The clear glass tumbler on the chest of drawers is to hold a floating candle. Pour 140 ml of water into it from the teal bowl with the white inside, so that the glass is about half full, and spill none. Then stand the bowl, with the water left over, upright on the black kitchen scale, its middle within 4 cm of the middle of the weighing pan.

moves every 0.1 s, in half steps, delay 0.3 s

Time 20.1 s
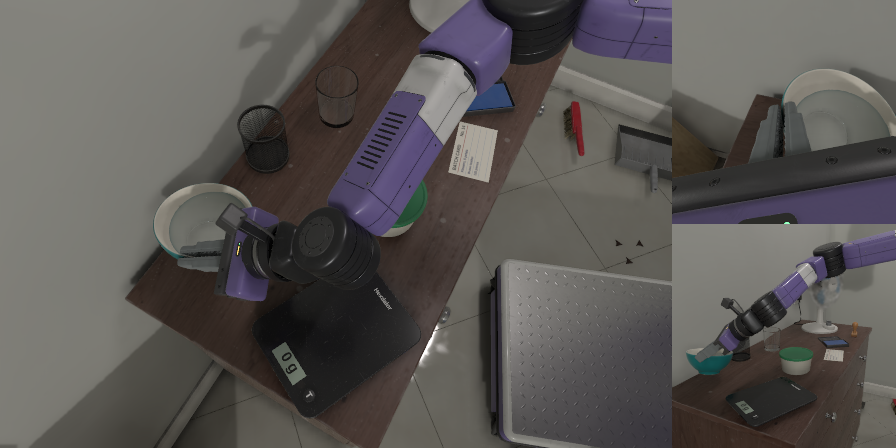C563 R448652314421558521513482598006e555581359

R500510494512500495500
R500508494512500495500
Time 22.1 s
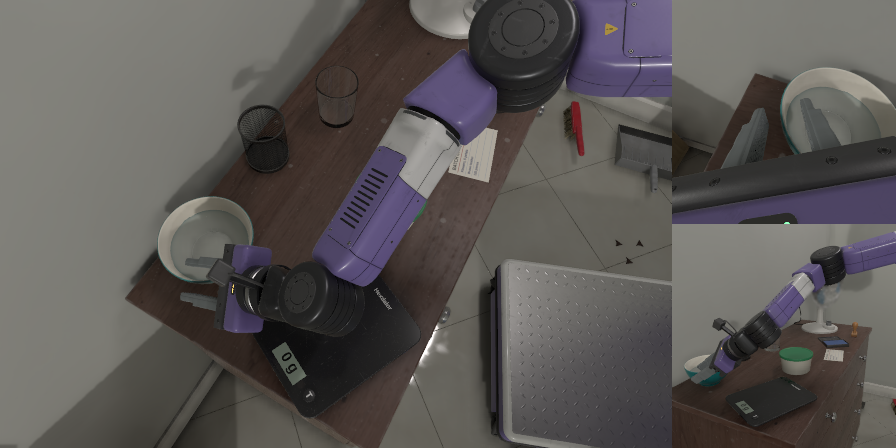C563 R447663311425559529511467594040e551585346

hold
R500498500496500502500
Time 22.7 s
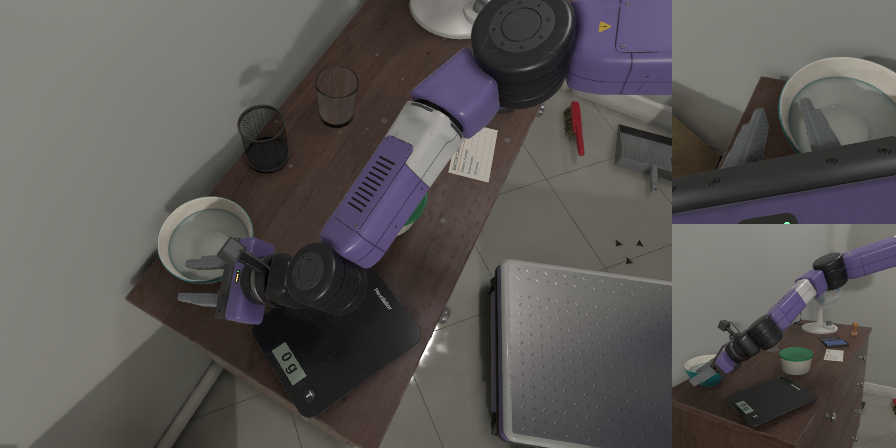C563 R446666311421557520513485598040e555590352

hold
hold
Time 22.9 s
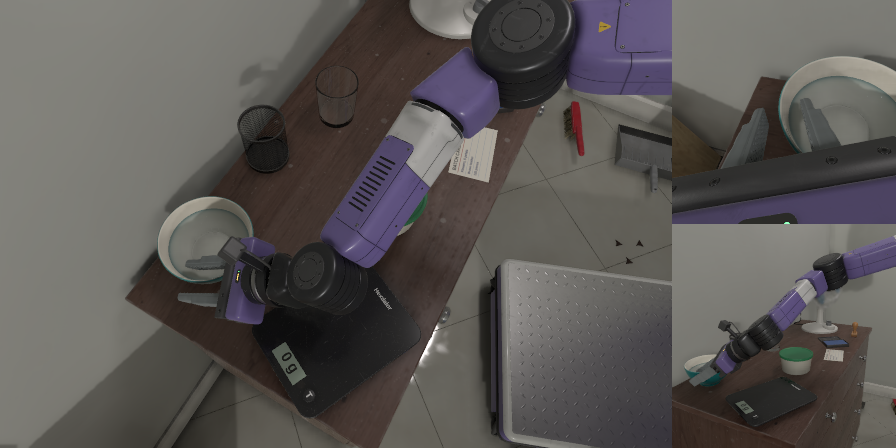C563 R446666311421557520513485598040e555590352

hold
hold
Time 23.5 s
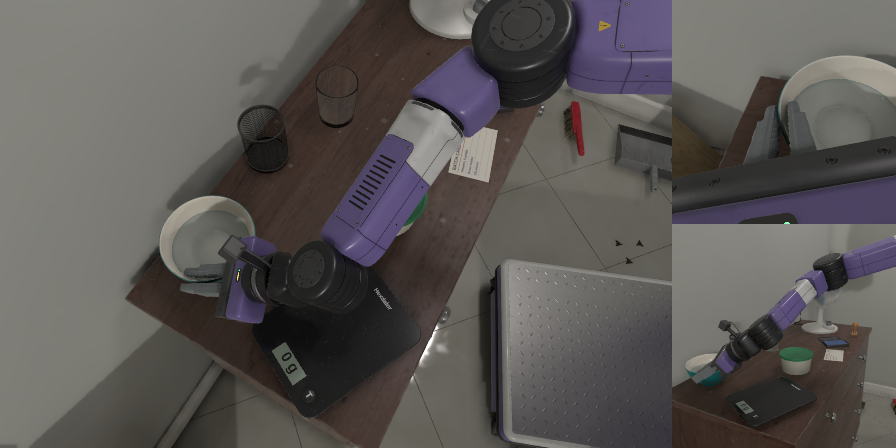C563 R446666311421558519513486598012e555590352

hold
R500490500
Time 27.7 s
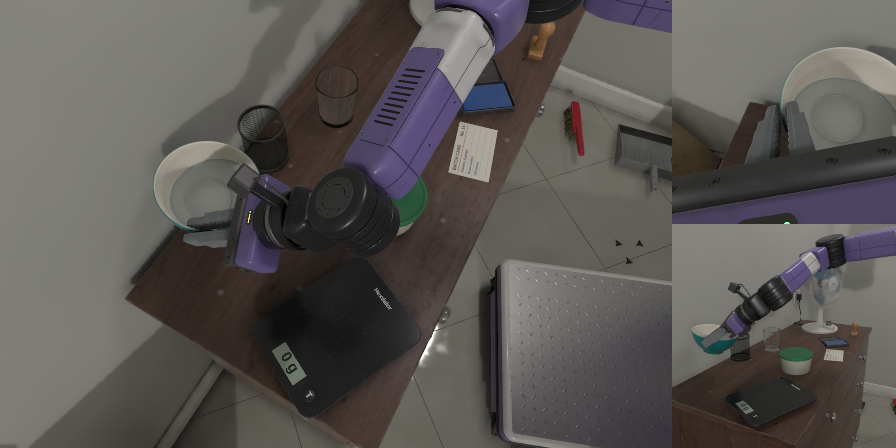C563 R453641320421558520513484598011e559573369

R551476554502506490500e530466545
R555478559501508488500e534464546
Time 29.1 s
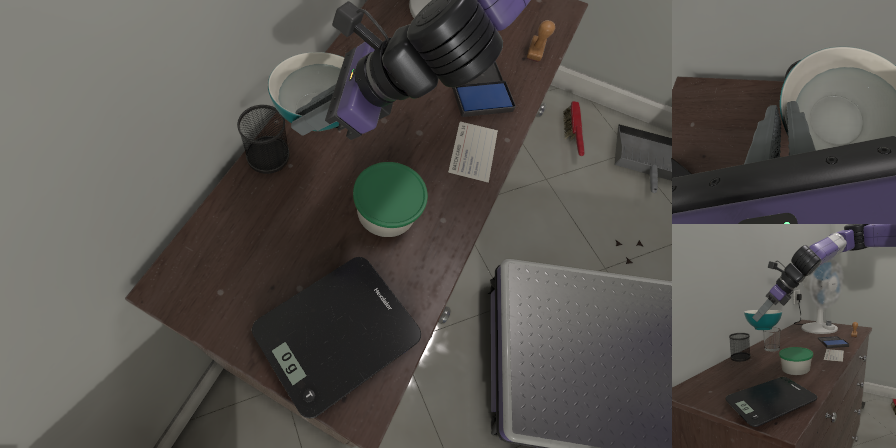C563 R490632362437575520525495597011e594557403

R513496515e514494507
R506496510502500500500e510494505
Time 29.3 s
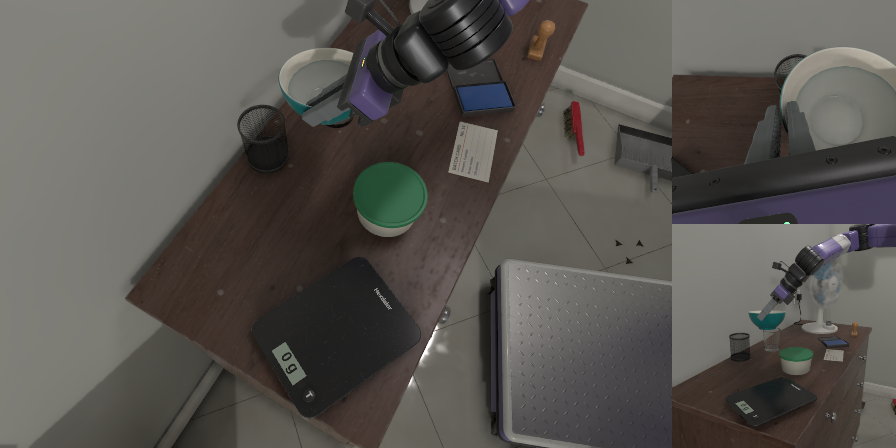C563 R494633366436575518525498597011e600557406

Re506492500
hold
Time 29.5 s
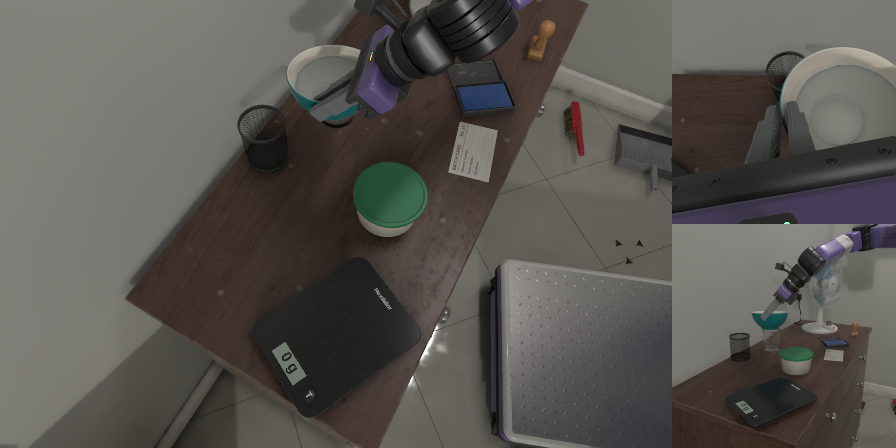C563 R496633368437575518525498597011e603557408

hold
hold
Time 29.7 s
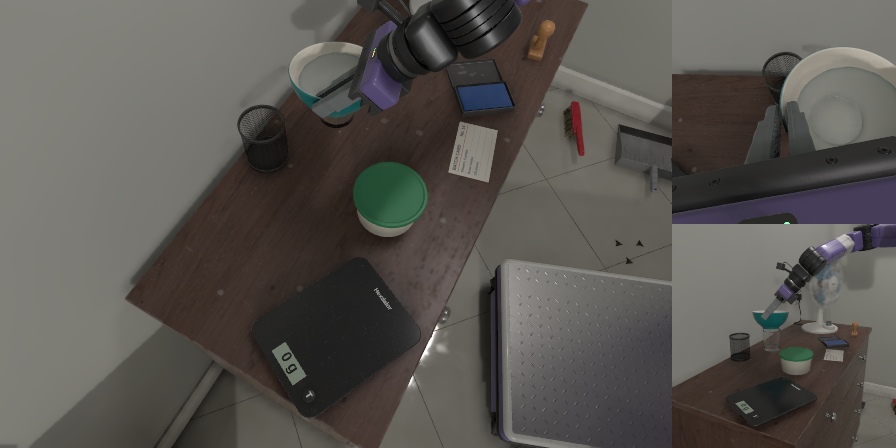C563 R497633370437575517525499597011e604557408

R502494500
hold
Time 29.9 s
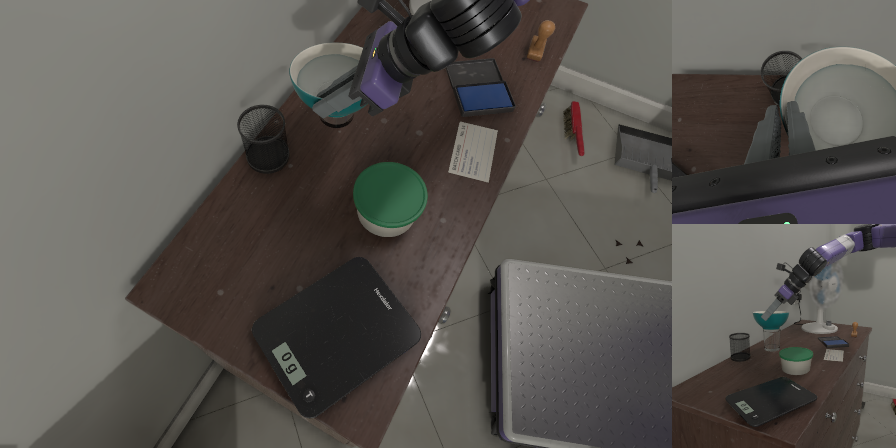C563 R497633370437575517525499597011e604557408

hold
hold
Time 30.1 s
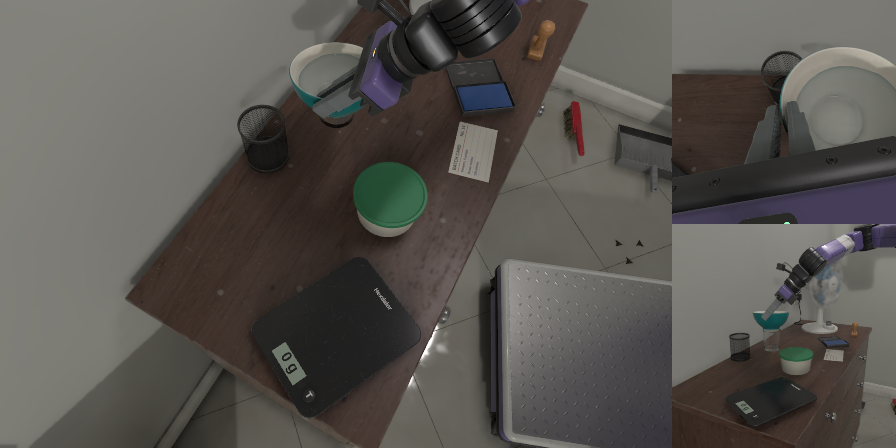C563 R497633370437576517525499597011e604557408

hold
hold
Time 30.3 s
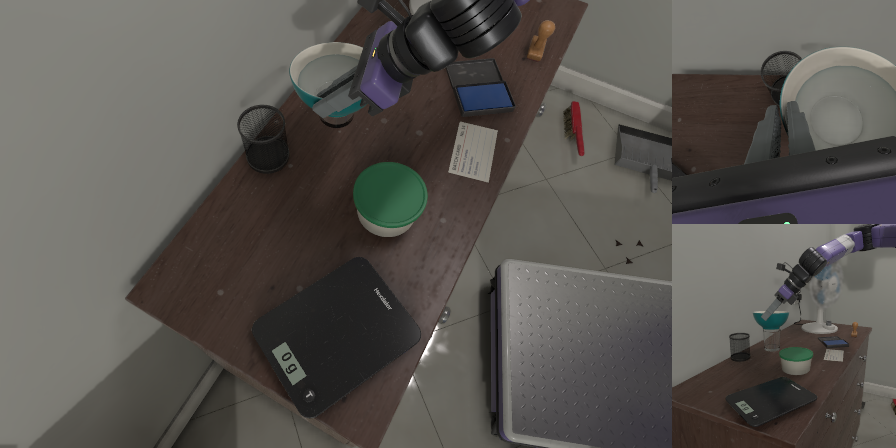C563 R497633370437576517525499597011e604557408

hold
hold
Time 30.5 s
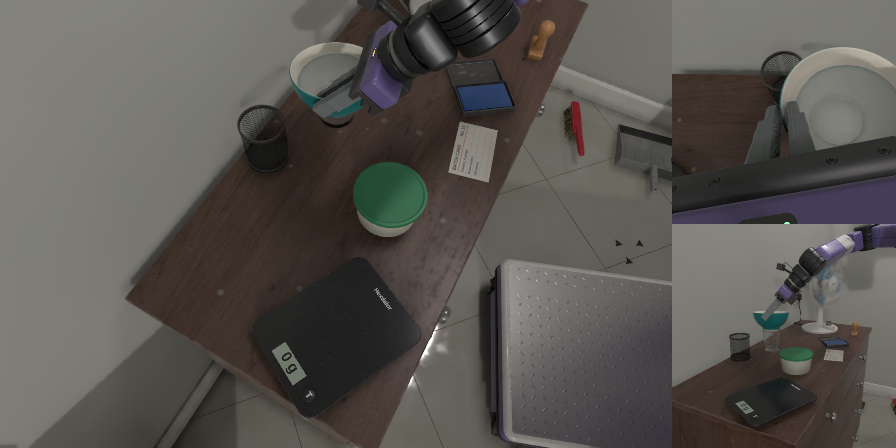C563 R497633370437576517525499597011e604557408

hold
hold
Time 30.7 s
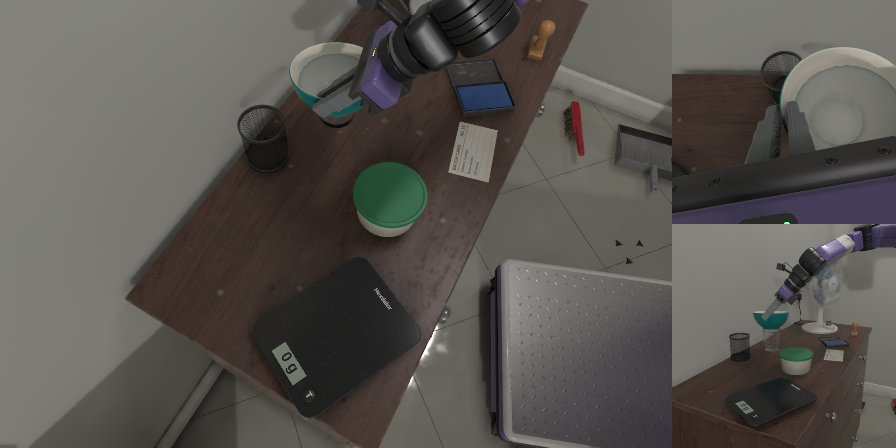C563 R497633370437576517525499597011e604557408

hold
hold
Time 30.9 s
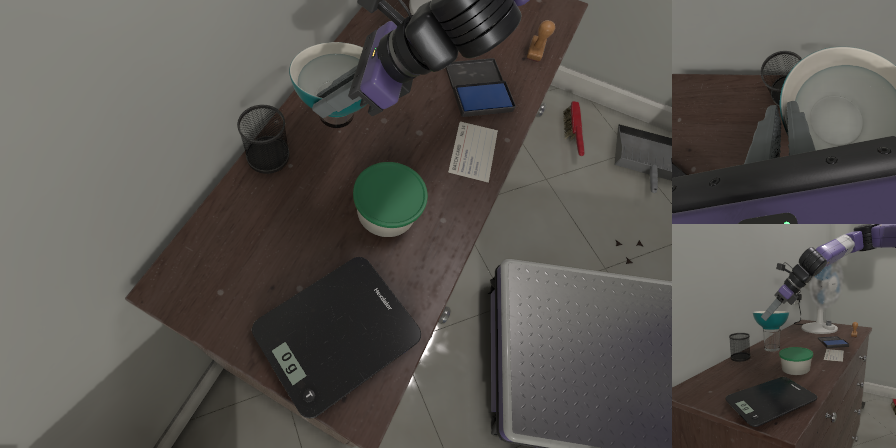C563 R497633370437576517525499597011e604557408

hold
hold
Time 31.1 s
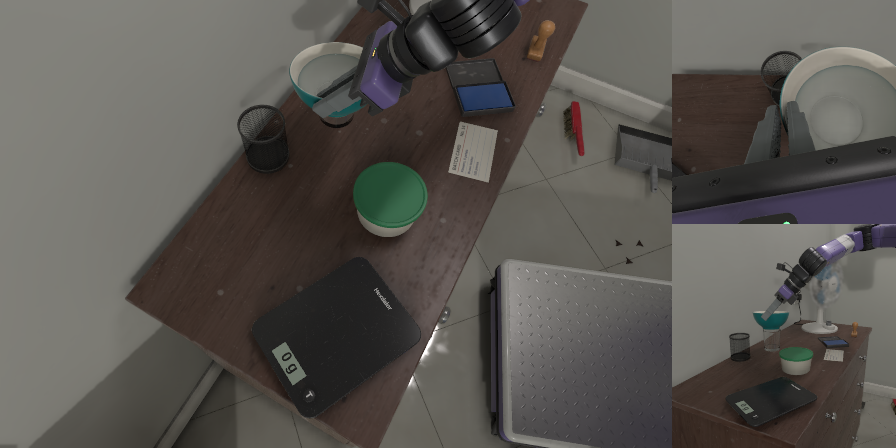C563 R497633370437576517525499597011e604557408

R502494500496500500500
R502494500490500500500
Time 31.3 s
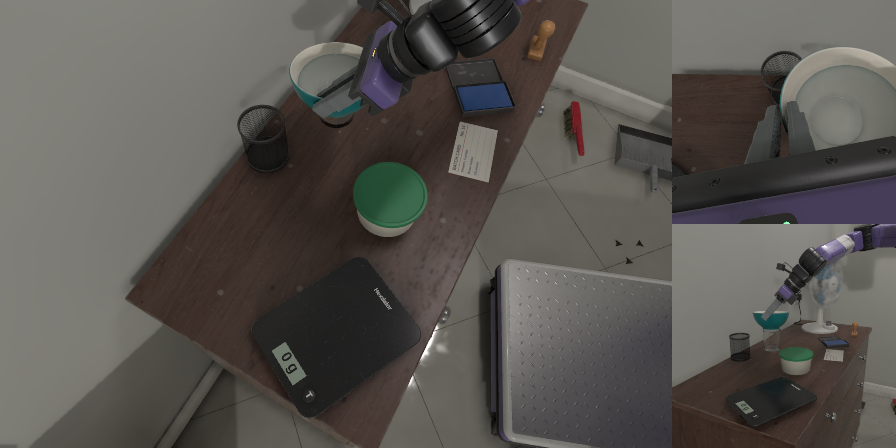C563 R497633370437576517525499597011e604557408

R502494502488500501500
R502492502488500501500
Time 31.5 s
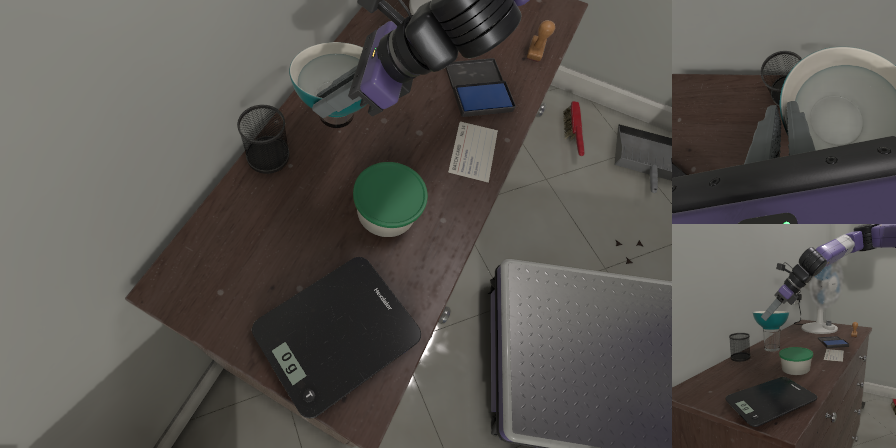C563 R497633370437576517525499597011e604557408

R502492502488500501500
R502494502488500501500e518496507
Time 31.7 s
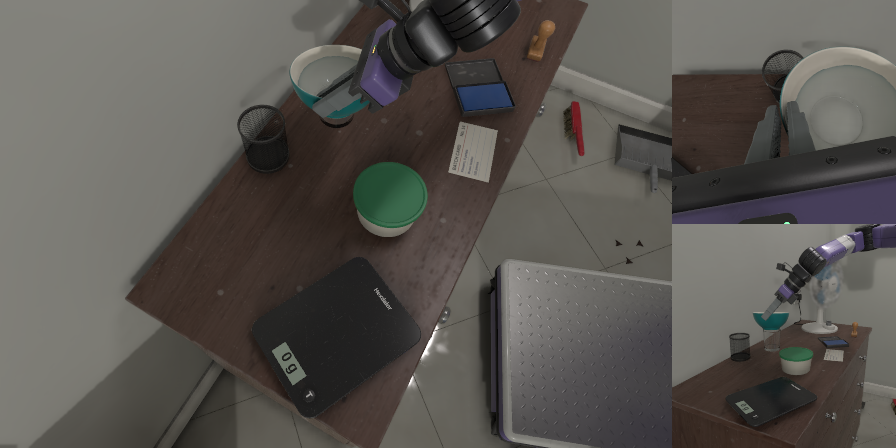C563 R497634370437576513525504597011e606558409

R502494504488500501500
R504490504488500501500
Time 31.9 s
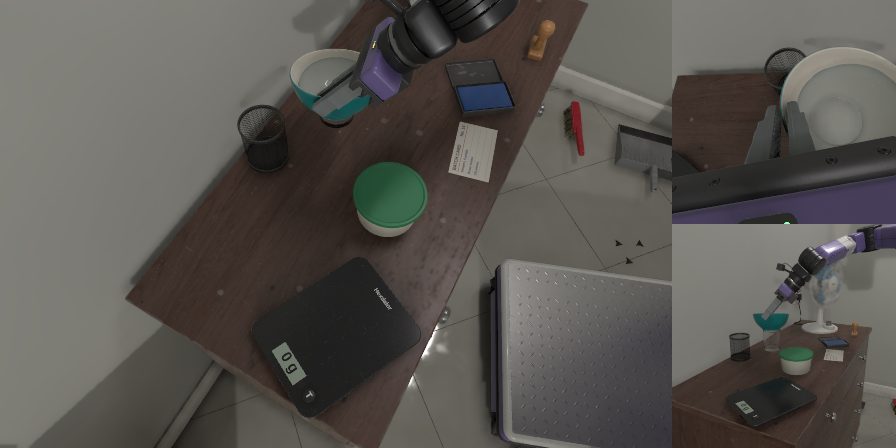C563 R497633370436577509525510596011e609559410

R504488504488500501500
R502484506488500501500
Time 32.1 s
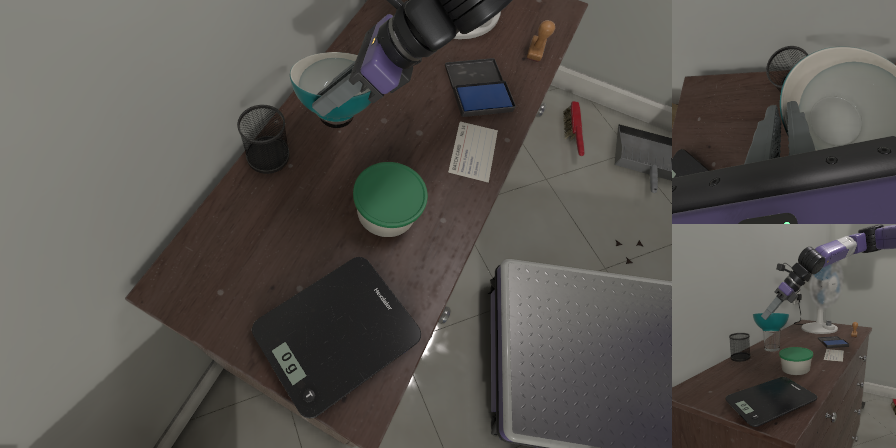C563 R497633370436577504525515596011e611559411

R500484504490500500500
R500484504494500500500
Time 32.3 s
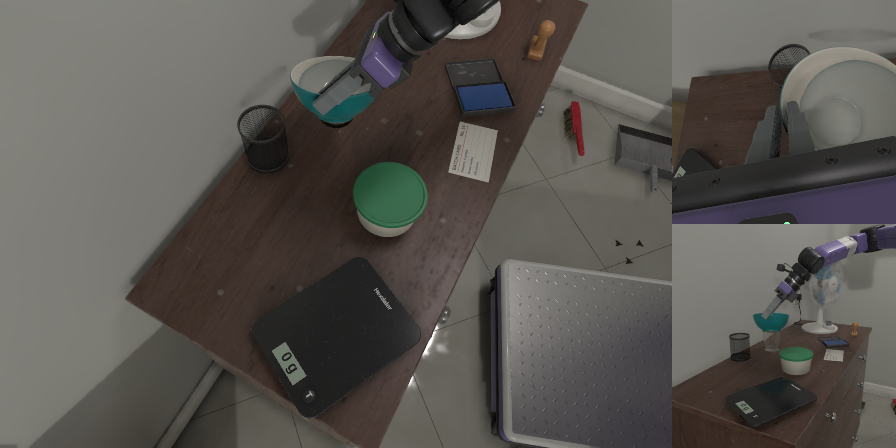C563 R497633371436577500525521595011e613559411

R502486504494500500500
R502488504494500500500
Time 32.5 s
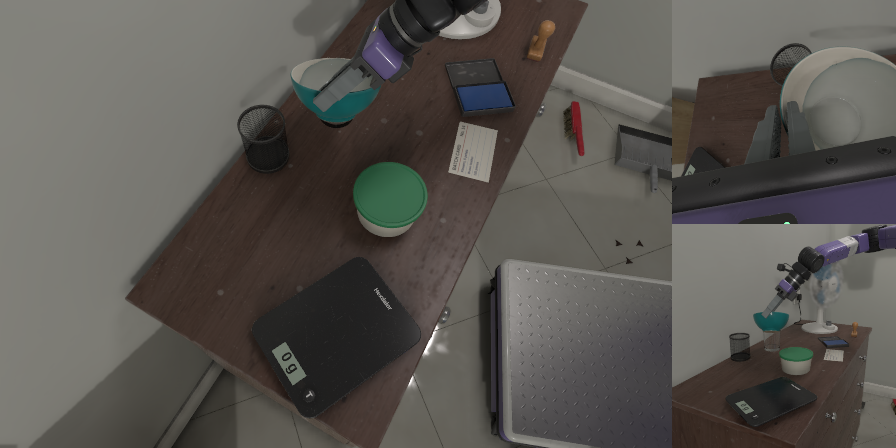C563 R497632371436576495525527593011e615559412

R502490504494500500500
R502490504494500500500
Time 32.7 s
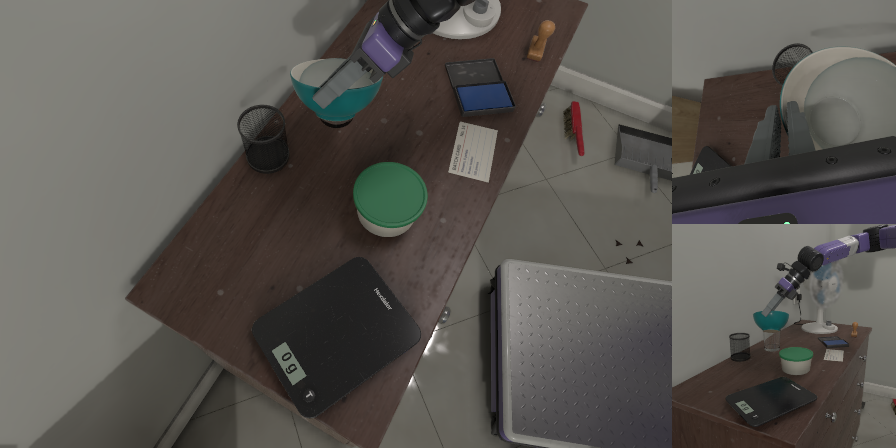C563 R497631372436576492525530592011e616558412

R502488504494500500500e508490502
R502488504494500500500e508490502
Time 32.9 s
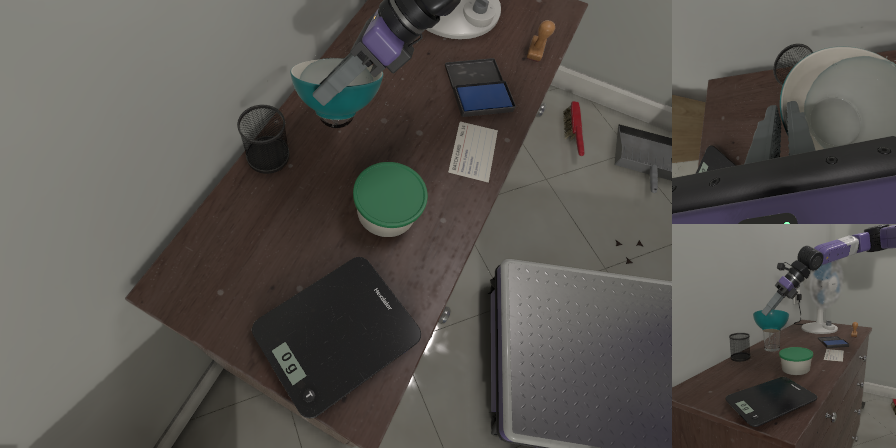C563 R497630372436576490525533591011e617558412

R502488506494500500500e508494502
R502488504494500500500e508500502
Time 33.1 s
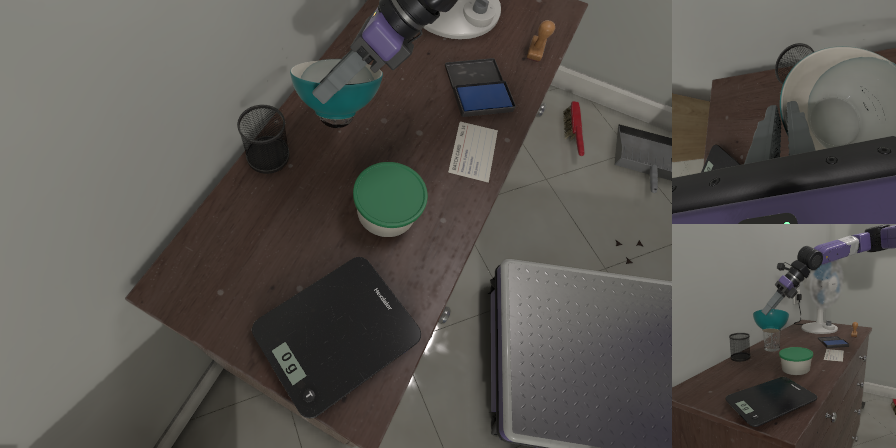C563 R497630373435575487525536590011e618558413

R502490504494500500500e508502502
R502490504494500500500e508502502
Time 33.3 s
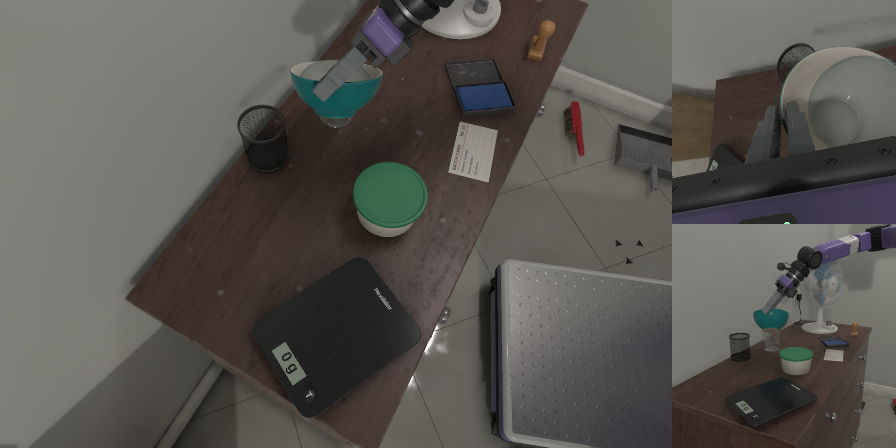C563 R497629373435575485525539589011e619558413

R502488506494500500500e508500502
R502490504494500500500
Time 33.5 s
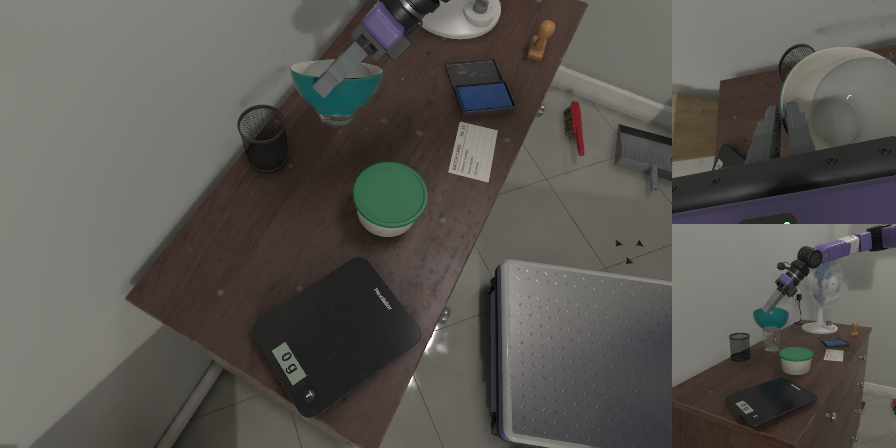C563 R497628374435574482524542587011e620558413

R502490504494500500500
R502490504496500500500
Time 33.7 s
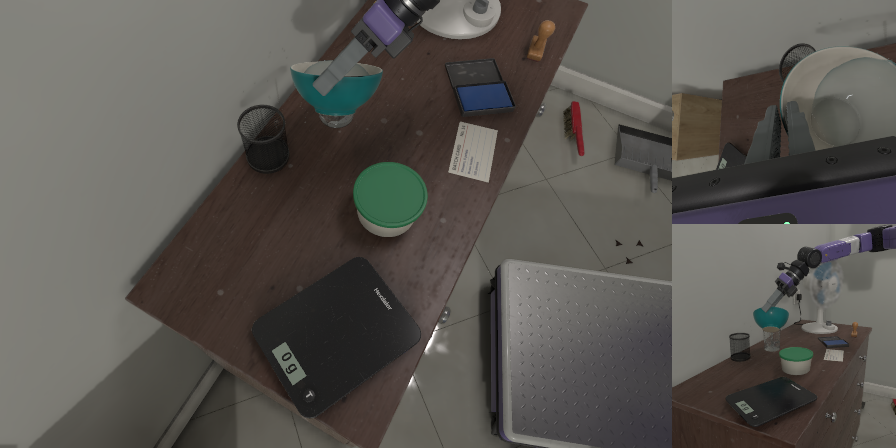C563 R497628374435573480524545586011e621559413

R502500496508500500500e492484498
R501510486522500499500e474468493
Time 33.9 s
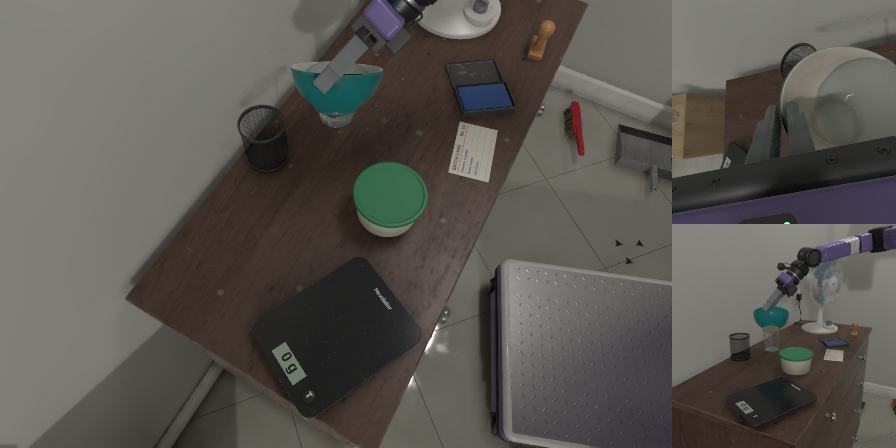C563 R497627375435573478524547585011e621559413

R501512480530500499500e468470492
R501510482532500498500e468484492
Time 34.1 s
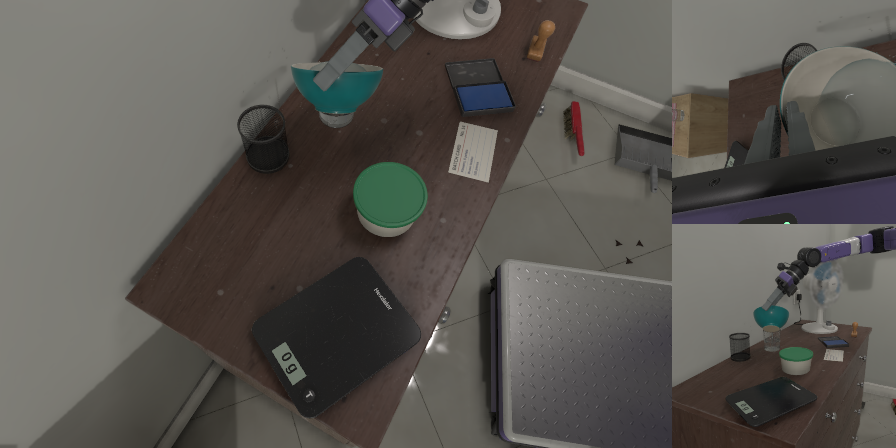C563 R497627375435572476524550583011e622560414

R501504486528500499500e470488491
R502500490524500499500e474488491
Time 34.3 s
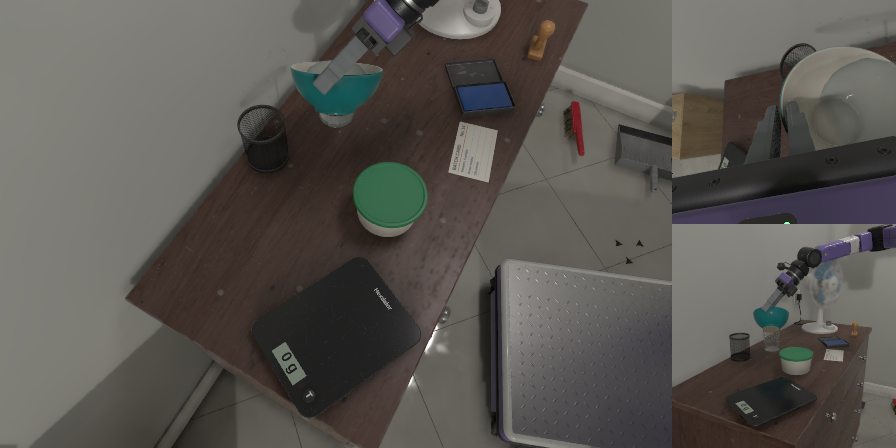C563 R497628374435574482524543587011e620557413

Re486492495
hold
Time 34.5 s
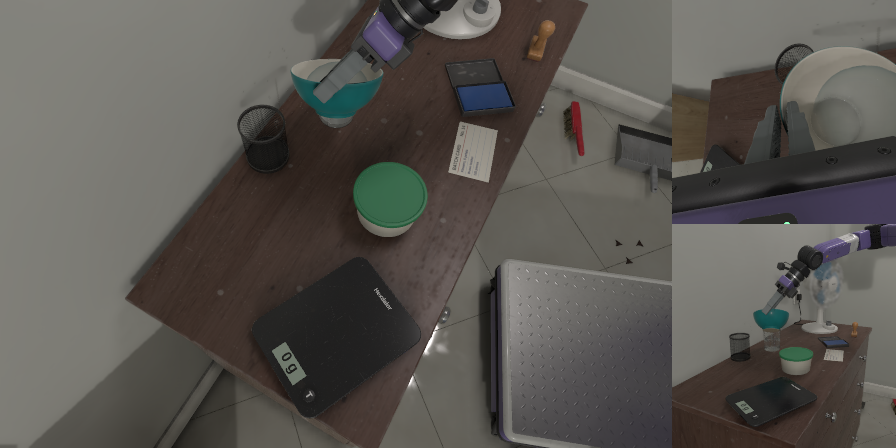C563 R497630372436576491525532591011e616555412

R502494500502500500500
hold
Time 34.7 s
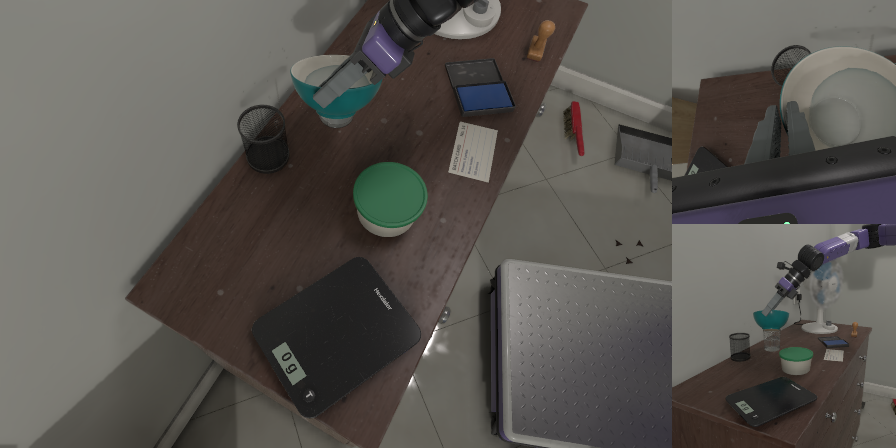C563 R497631371436577497525524594011e613554411

hold
hold
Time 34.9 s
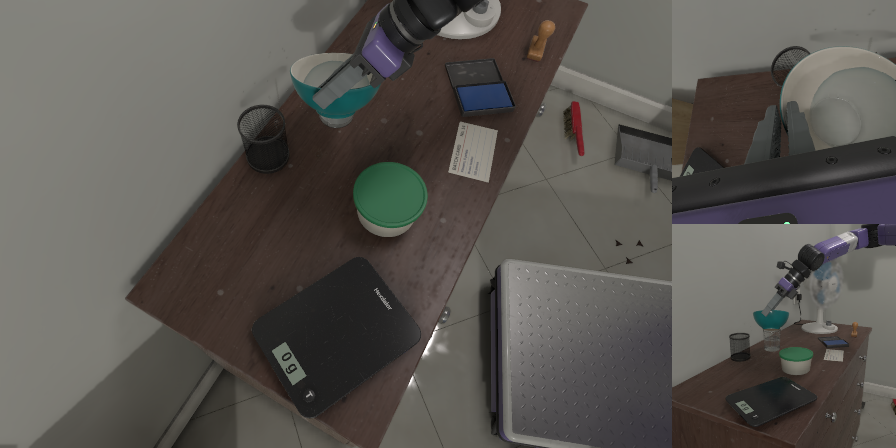C563 R497631371436577498525523594011e613554411

hold
hold
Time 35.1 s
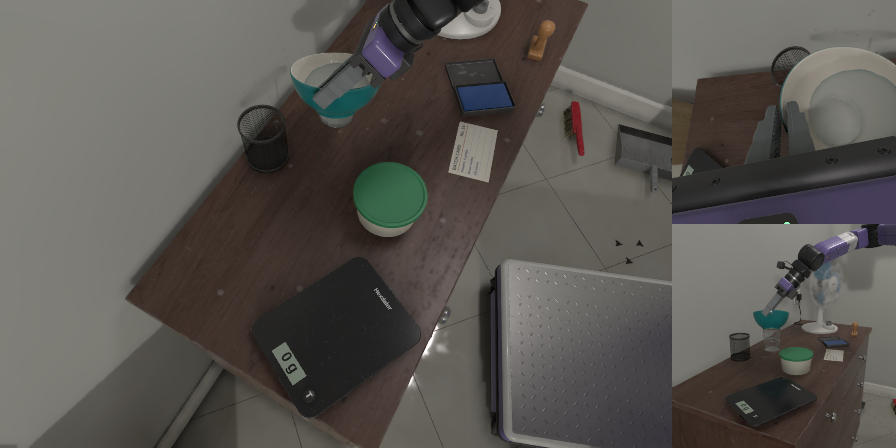C563 R497631371436577498525523594011e613554411

hold
hold
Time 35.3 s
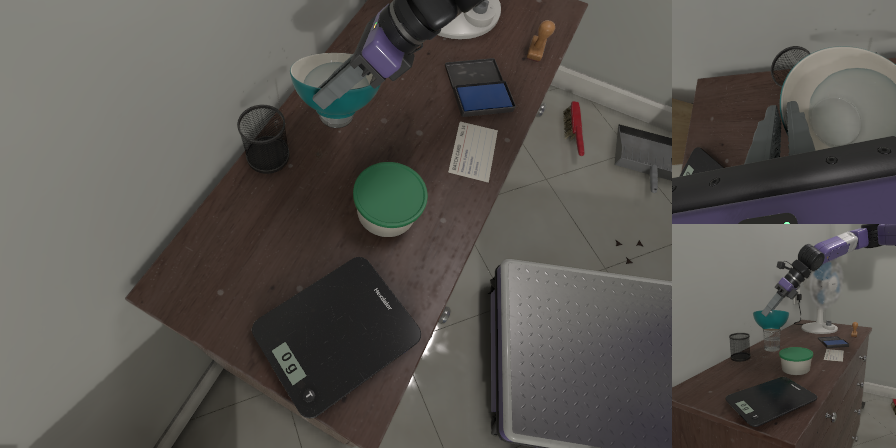C563 R497631371436577498525523594011e613554411

hold
hold
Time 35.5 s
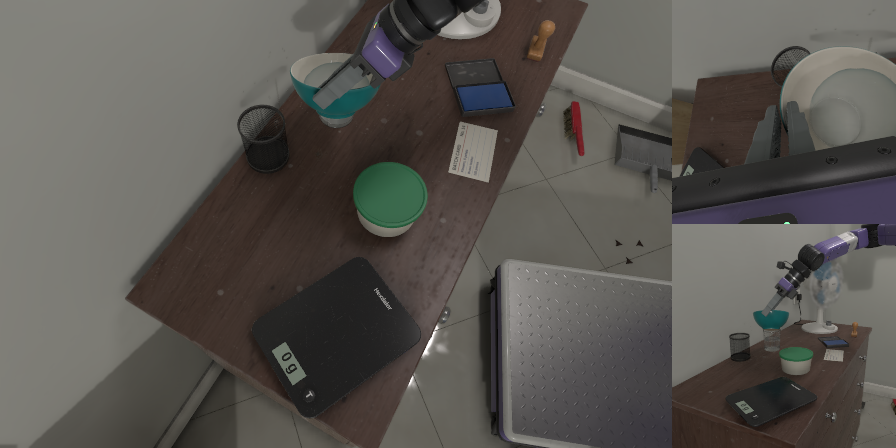C563 R497631371436577498525523594011e613554411

hold
hold
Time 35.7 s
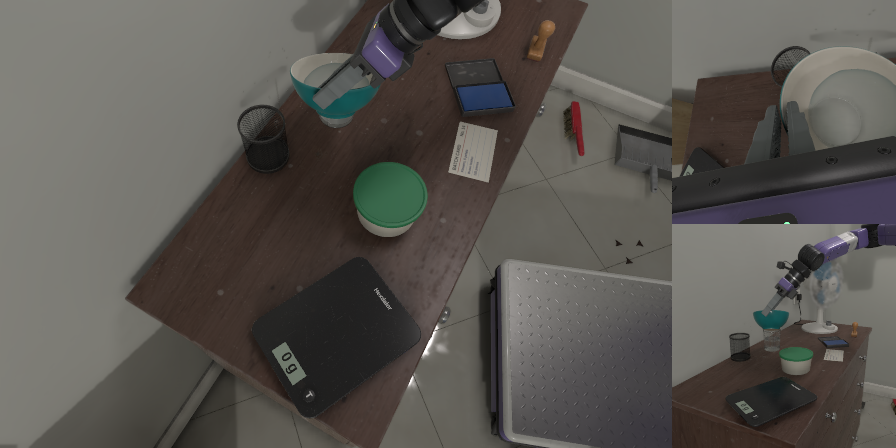C563 R497631371436577498525523594011e613554411

hold
hold
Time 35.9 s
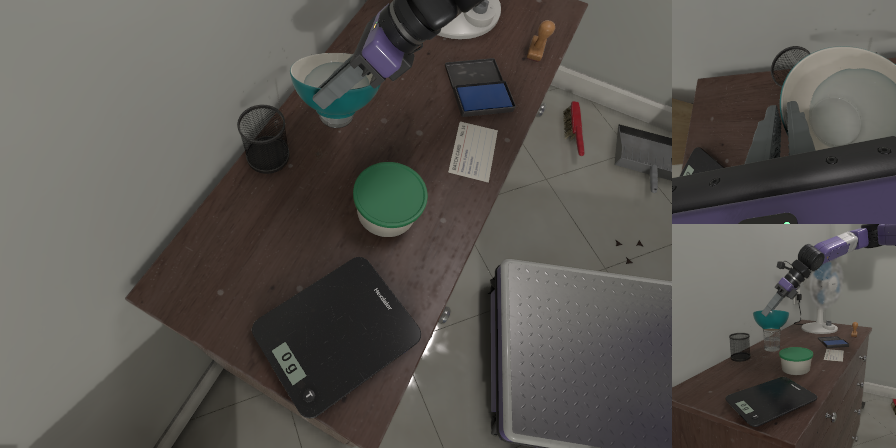C563 R497631371436577498525523594011e613554411

hold
hold
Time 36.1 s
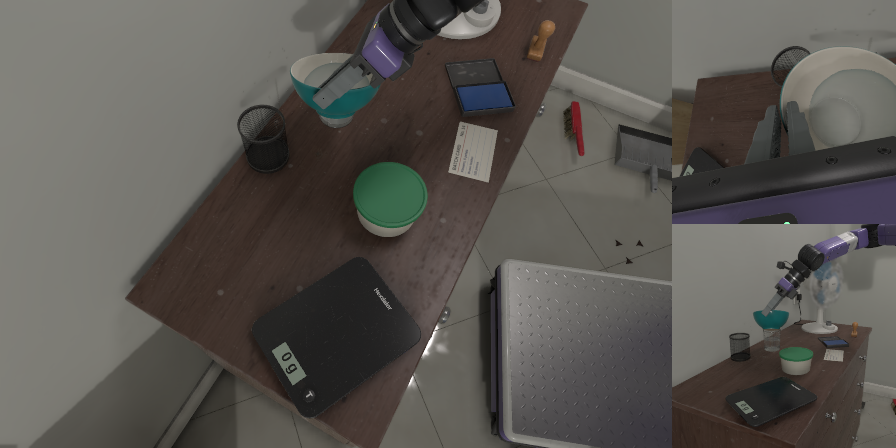C563 R497631371436577498525523594011e613554411

hold
hold
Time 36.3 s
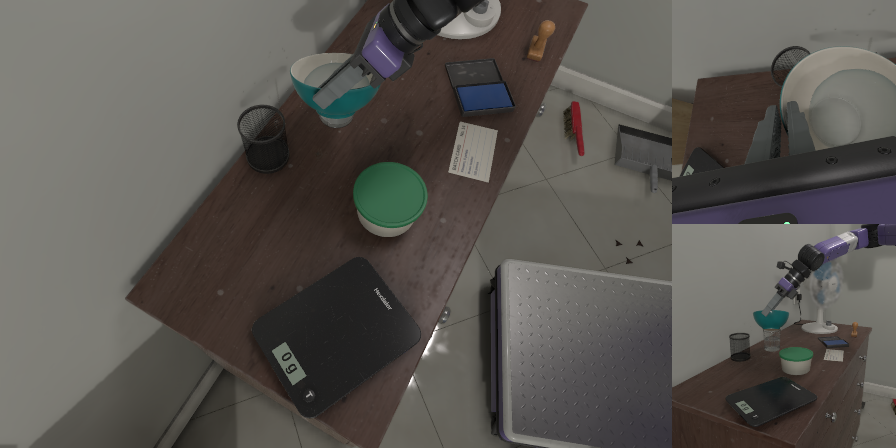C563 R497631371436577498525523594011e613554411

hold
hold
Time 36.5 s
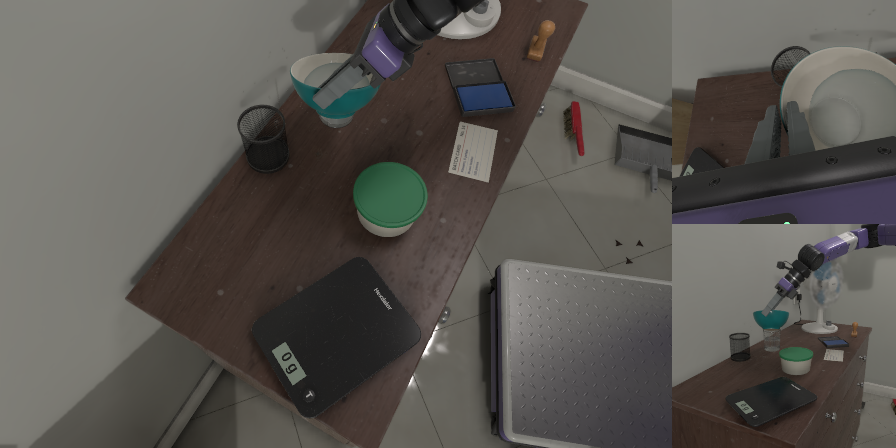C563 R497631371436577498525523594011e613554411

hold
hold
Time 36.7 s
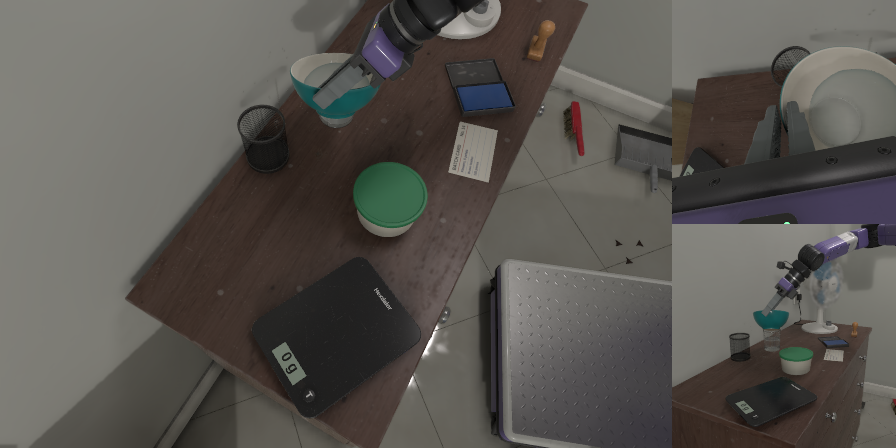C563 R497631371436577498525523594011e613554411

hold
hold
